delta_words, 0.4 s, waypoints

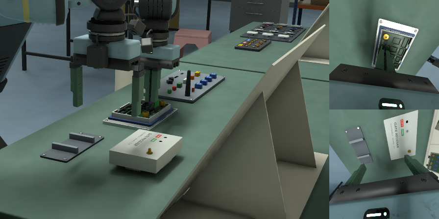R -92 298 959, 1 100 0, 92 -1 -38, 109. L -13 352 1215, 0 100 -1, -92 0 38, 4. Base. Camera 412, 1 30 95, 100 -5 0

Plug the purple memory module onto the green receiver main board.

R right 0 L down 3 away 1 close 4 B500500500
